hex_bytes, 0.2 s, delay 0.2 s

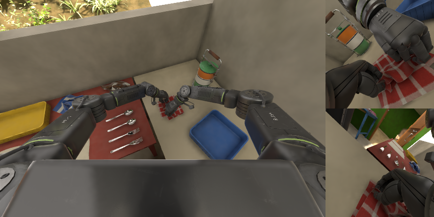R 53 650 330, -1 100 0, -92 -1 -40, 2, tips 14 34 103, 19 49 104, 5 48 105, -8 36 47, -18 35 43. L 6 648 427, 0 100 0, -91 0 -41, 0, tips 13 -35 102, 20 -48 104, 5 -47 104, -8 -36 47, -18 -35 43. Base. Head 0 60. Camera 1471, 0 87 50, 100 0 0

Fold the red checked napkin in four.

80180381C800800800FFF8008008008008008008008008008008008008008008008078017F1800800800FFF800800800800800800800800800800800800800800800800800800800800
